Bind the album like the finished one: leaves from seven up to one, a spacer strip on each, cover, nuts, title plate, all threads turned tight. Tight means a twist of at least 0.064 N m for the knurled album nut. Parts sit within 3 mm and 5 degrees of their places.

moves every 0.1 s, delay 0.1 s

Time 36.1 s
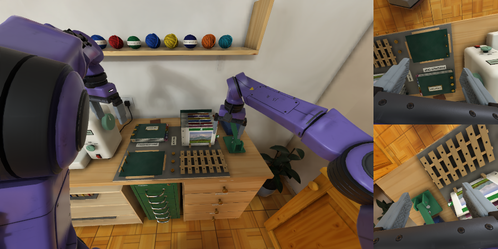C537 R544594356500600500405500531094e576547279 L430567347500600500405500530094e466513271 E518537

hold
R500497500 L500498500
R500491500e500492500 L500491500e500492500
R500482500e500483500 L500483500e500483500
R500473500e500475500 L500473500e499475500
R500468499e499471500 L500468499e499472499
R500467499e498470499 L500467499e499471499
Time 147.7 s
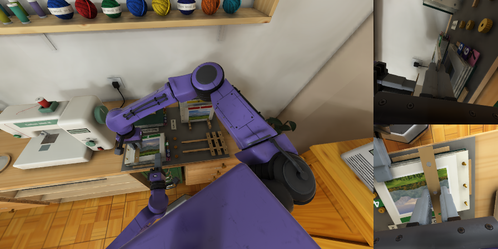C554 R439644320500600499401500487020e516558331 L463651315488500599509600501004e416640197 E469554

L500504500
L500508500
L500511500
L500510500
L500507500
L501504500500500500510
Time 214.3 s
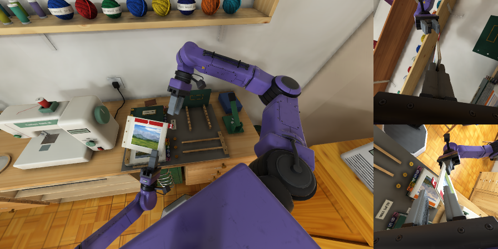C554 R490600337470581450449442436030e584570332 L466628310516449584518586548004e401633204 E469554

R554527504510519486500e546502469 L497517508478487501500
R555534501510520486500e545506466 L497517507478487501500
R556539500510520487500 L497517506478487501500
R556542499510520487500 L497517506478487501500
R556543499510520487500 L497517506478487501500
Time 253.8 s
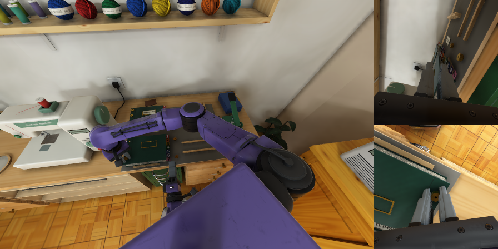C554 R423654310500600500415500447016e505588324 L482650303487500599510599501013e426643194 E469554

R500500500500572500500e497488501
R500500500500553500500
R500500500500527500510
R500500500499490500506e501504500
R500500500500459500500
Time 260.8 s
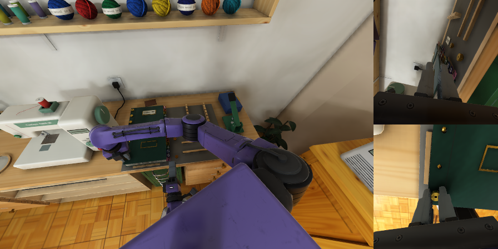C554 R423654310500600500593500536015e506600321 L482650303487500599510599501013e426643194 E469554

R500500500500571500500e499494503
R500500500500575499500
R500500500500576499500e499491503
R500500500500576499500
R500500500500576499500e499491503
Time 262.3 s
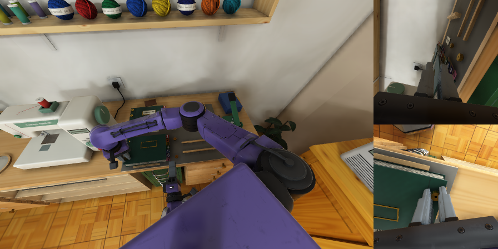C554 R423654310500600500410500457015e505589324 L482650303487500599510599501013e426643194 E469554

R500500500500553500500
R500500500500527500510
R500500500500490500506e501503500
R500500500499459500500
R500500500500438500500e503511499
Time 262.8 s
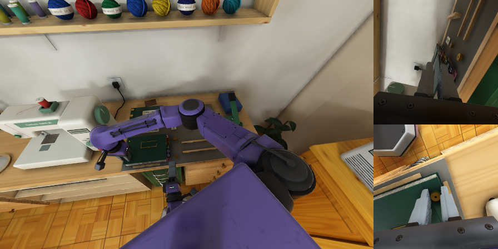C554 R423654310500600500400500501021e505586325 L482650303487500599510599501013e426643194 E469554

R500499500500429500500e503514498
R500500500500426500500
R501500500500424500500e501515497
R500500500500424500500
R500500500500424500500e502512497
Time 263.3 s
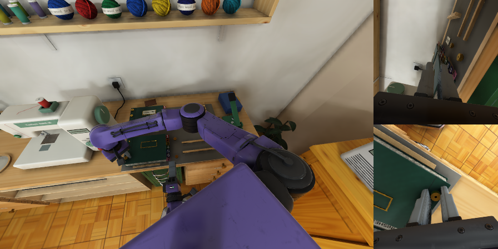C554 R423654310500600500443500418021e505590324 L482650303487500599510599501013e426643194 E469554

R500500500500424500500e501512496
R500500500500424501500
R500500500500424501500e501511497
R500500500500423501500e501511497
R500500500500423500500
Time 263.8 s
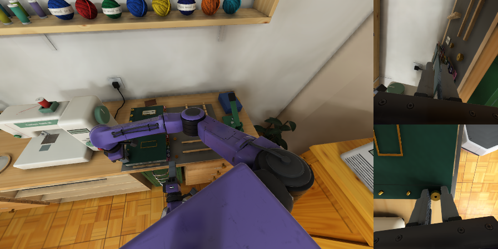C554 R423654310500600500542500409021e506595323 L482650303487500599510599501013e426643194 E469554

R500500500500424500500e500511495
R500500500500424500500
R500500500500424501500e501511496
R500500500500424501500
R501500500500427501500e501509497
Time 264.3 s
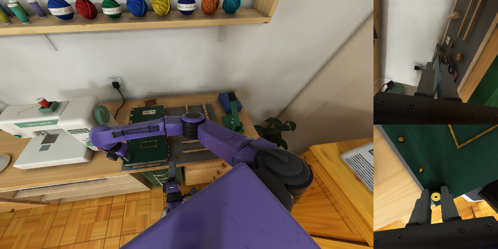C554 R423653310500600500600500492021e506598321 L482650303487500599510599501013e426643194 E469554

R500500500501447500500
R500500500500469500500
hold
R500500500500496500500
hold
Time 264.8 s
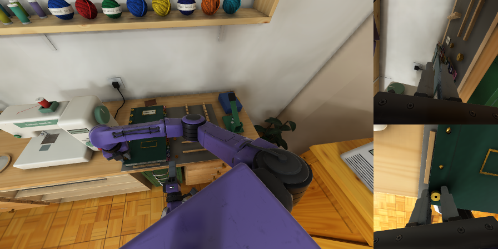C554 R423654310500600500588500547021e506601320 L482650303487500599510599501013e426643194 E469554

hold
R500500500500523500488e501499501
R500500500500547500500
R500500500500565500500e500494503
R500500500500573500500e500493503
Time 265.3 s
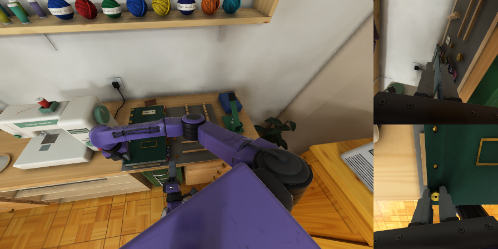C554 R423654310500600500598500521016e506600321 L482650303487500599510599501013e426643194 E469554

R500500500500575500493
R500500500500576500500e500491504
R500500500500576499500e499491503
R500500500500576499500e500491503
R500500500500576499500e500490503
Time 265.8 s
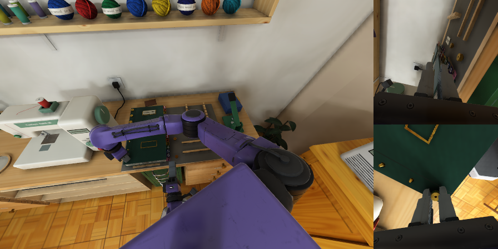C554 R423654310500600500568500427016e506597322 L482650303487500599510599501013e426643194 E469554

R500500500500576500500e499491503
R500500500500577500500
R500500500500577500500e499490503
R500500500500576500500
R500500500500576500500e498490502
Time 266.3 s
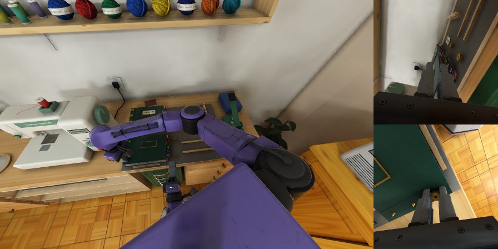C554 R423654310500600500471500404016e506592324 L482650303487500599510599501013e426643194 E469554

R500500500500576500500
R500500500499576500500e498490502
R500500500499576500500e498489502
R500500500500573500500
R500500500500554500500e499492501
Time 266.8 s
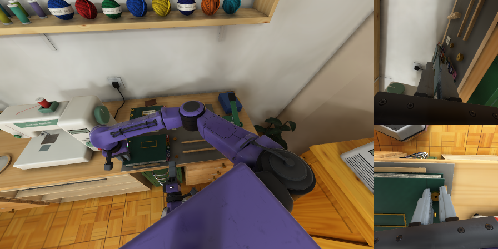C554 R423654310500600500403500477016e505588324 L482650303487500599510599501013e426643194 E469554

R500499500500527500510
R500499500500490500505
R500500500500459500500e501508499
R501500500500438500500e502512499
R501500500500429500500
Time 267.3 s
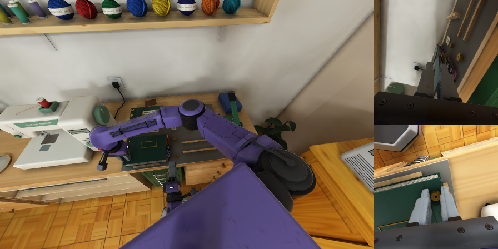C554 R423654310500600500401500485021e505586325 L482650303487500599510599501013e426643194 E469554

R500500500500425500500e501514497
R500500500500424500500
R500500500500424500500e500514496
R500500500500424500500
R500500500500424500500e501513496
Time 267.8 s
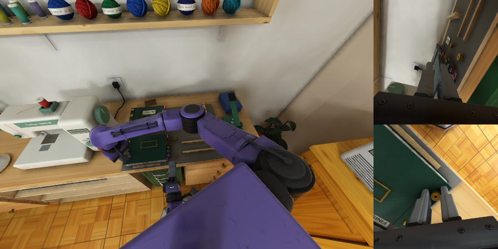C554 R423654310500600500461500408021e506591324 L482650303487500599510599501013e426643194 E469554

R500500500500424501500
R500500500500424501500e503513497
R500500500500424501500
R500500500500424500500e501511496
R500500500500423500500e500511495
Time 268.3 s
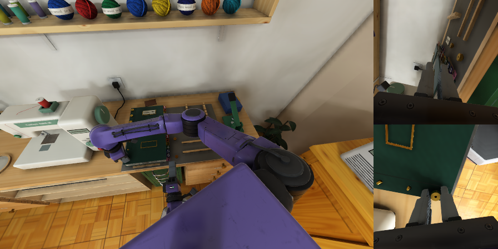C554 R423654310500600500560500420021e506596323 L482650303487500599510599501013e426643194 E469554

R500500500500423500500
R500500500500424500500e501510495
R500500500500424501500
R500500500500428501500e501509496
R500500500500447501500
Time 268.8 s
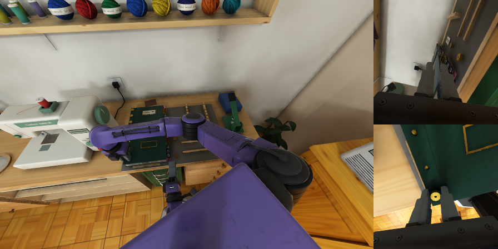C554 R423654310500600500599500512021e506599321 L482650303487500599510599501013e426643194 E469554

R500500500500473500488
R500500500500510500500e500499501
R500500500501542500500e500497502
R500500500501563500500
R500500500500572500500e500493504
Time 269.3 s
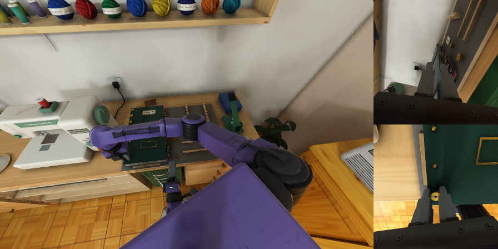C554 R423654310500600500598500520016e506600321 L482650303487500599510599501013e426643194 E469554

R500500500500575500500
R500500500500575499500e498492502
R501500500500576499500
R501500500500576499500e498492502
R501500500500576500500
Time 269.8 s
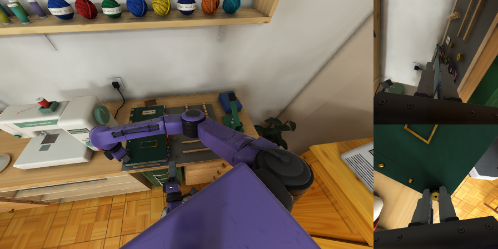C554 R423654310500600500568500427016e506597322 L482650303487500599510599501013e426643194 E469554

R501500500500576500500e499492503
R501500500500576500500
R501500500499577499500e498491502
R500500500499577499500
R500500500500576499500e500489502
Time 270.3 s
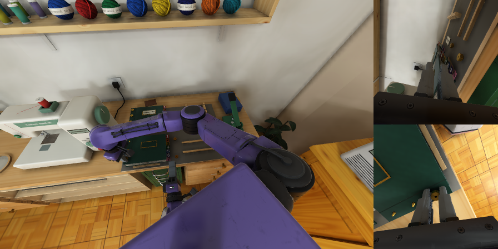C554 R423654310500600500470500405016e506593324 L482650303487500599510599501013e426643194 E469554

R500500500500576500500e498490502
R500500500500576500500
R500500500500577500500e499489502
R500500500500573500500
R500500500500553500500
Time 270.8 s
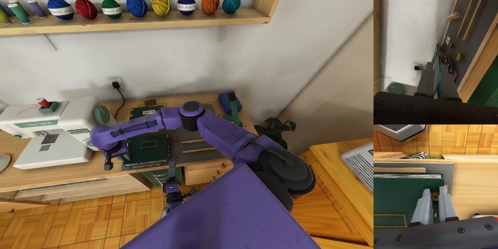C554 R423654310500600500402500478016e505588324 L482650303487500599510599501013e426643194 E469554

R500500500500527500510
R500500500500490500505e501504500
R500500500500459500500
R500500500500438500500e502514498
R501499500500428500500
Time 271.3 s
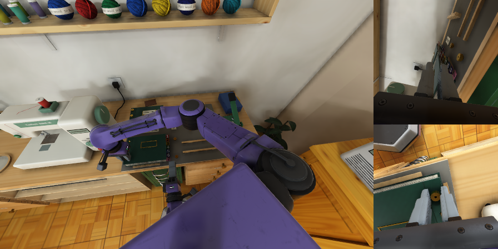C554 R423654310500600500401500486021e505586325 L482650303487500599510599501013e426643194 E469554

R500500500500425500500e502515497
R500500500500424500500
R500500500500424500500e502513497
R500499500500424501500e502514497
R501500500500424500500
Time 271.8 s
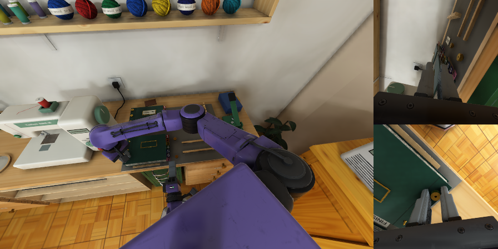C554 R423654310500600500461500408021e506591324 L482650303487500599510599501013e426643194 E469554

R500500501500424501500e501511497
R500500500500424500500e501511496
R500500500500424500500
R500500500500424500500e501510496
R500500500500424501500
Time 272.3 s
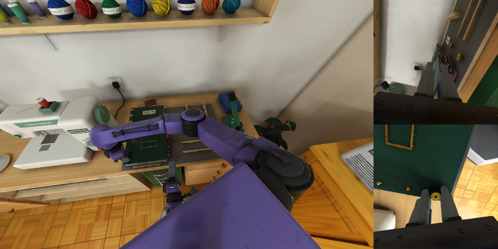C554 R423654310501600500560499420021e506596322 L482650303487500599510599501013e426643194 E469554

R500500500500424501500e501511496
R500500500500424501500
R500500500500424501500e501510496
R500500500500427500500
R500500500500447500500e500508496
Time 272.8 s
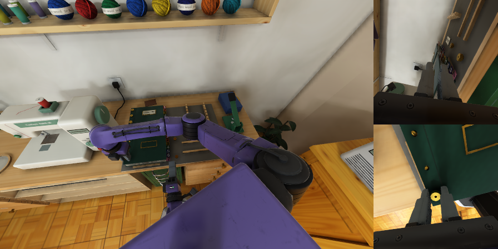C554 R423654310500600500599500511021e506599321 L482650303487500599510599501013e426643194 E469554

R500500500501469500500
hold
hold
hold
hold
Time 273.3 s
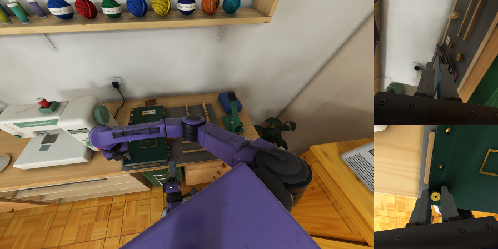C554 R423653310500600501589499547021e506601320 L482650303487500599510599501013e426643194 E469554

R500500500500524500488
R500500500500547500500e500495502
R500500500500565500500
R500500500500572500500e500493503
R500500500500575500500e500492504
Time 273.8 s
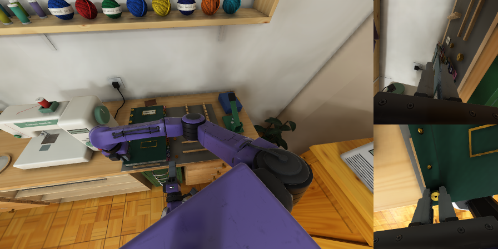C554 R423654310500600500600500500015e506600321 L482650303487500599510599501013e426643194 E469554

R500500500500576500500e500493503
R500500500500576500500
R500500500500576500500e500490504
R500500500500576500500e500492503
R500500500500576500500
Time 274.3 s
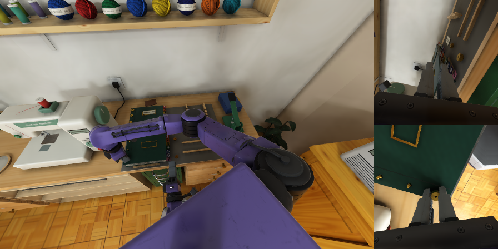C554 R423654310500600500542500409015e506595323 L482650303487500599510599501013e426643194 E469554

R500500500500577500500e499490503
R500500500500577500500
R500500500500576500500e499490503
R500500500500576500500e500489503
R500500500499576500500e500490503
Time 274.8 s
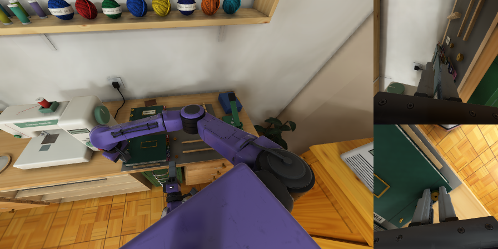C554 R423654310500600500451500413015e506592324 L482650303487500599510599501013e426643194 E469554

R500500500499576500500e498490502
R500499500500577500500
R500499500500573499500e498488501
R500499500500553500500
R500499500500527500510
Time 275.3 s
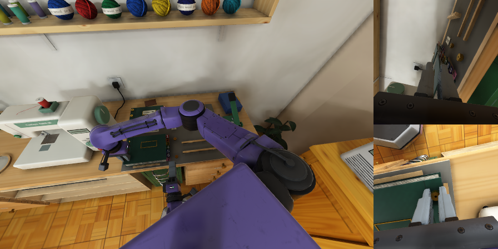C554 R423654310500600500400500497015e505587325 L482650303487500599510599501013e426643194 E469554

R500499500500490500506
R500500500500459500500e501508499
R500500500500438500500
R500500500500429500500e503514498
R501500500500425500500
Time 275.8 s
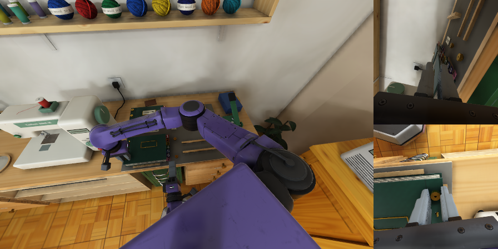C554 R423653310500600500405500468021e505587324 L482650303487500599510599501013e426643194 E469554

R501500500500424500500e502514497
R500501500500424500500
R500500500500424500500e501514496
R500500500500424500500
R500500500500424501500e502513497
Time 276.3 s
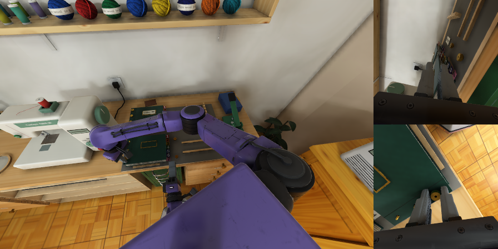C554 R423654310500600500490500400021e506593323 L482650303488500599510599501013e426643194 E469554

R500500500500424501500
R500500500500424500500e501513495
R500500500500424500500
R500500500500423500500e500511495
R500500500500423501500
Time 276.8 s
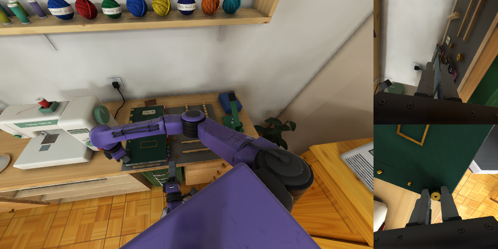C554 R423654310500600500575500433021e506597322 L482650303487500599510599501013e426643194 E469554

R500500500500424501500e501510496
R500500500500424501500
R500501500500428500500e499509495
R500500500501447500500
R500500500500473500487
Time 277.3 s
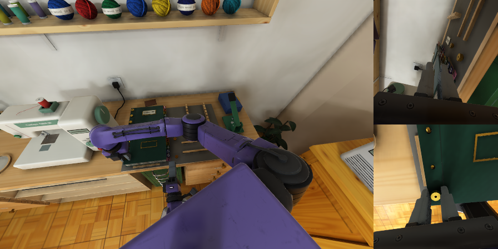C554 R423654310500600500596500529021e506600321 L482650303487500599510599501013e426643194 E469554

R500500500500511500500e501499501
R500500500500542500500e500497502
R500500500500563500500
R500500500500571500500e500492504
R500500500500574500500e500491504
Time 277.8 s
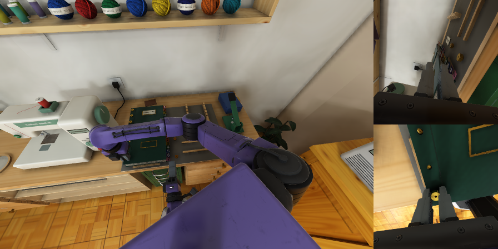C554 R423653310500600500600500499016e506600321 L482650303487500599510599501013e426643194 E469554

R500500500500576499500e500493502
R500500500500576499500
R500500500500576499500e499491503
R500500500500576500500e500491504
R500500500500577500500e500492503
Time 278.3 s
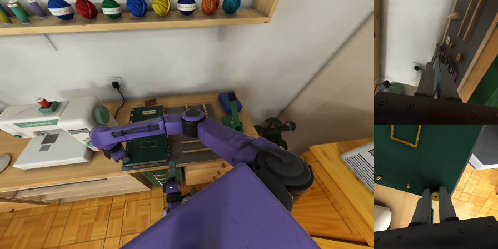C554 R423654310500600500550500414016e506596322 L482650303487500599510599501013e426643194 E469554

R500500500500577500500
R500500500500576499500e500488503
R500500500500576499500e499491502
R500500500500576500500
R500499500500576500500e499489503
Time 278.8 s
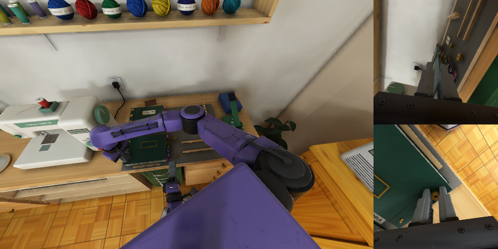C554 R423654310500600500450500413016e506592324 L482650303487500599510599501013e426643194 E469554

R500499500500576500500
R500499500500576500500e498488502
R500499500500573500500
R500499500500554500500
R500499500500527500510e498496500
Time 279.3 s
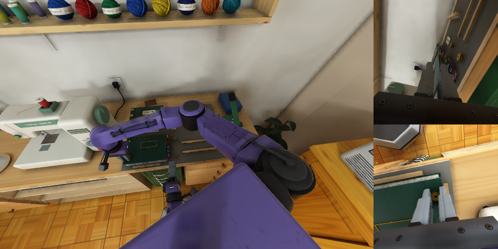C554 R423654310500600500400500497016e505587325 L482650303487500599510599501013e426643194 E469554

R500499500500490500506
R500500500500459500500e502510499
R501500500500438500500
R500500500500429500500e503514498
R500500500500425500500e502514497
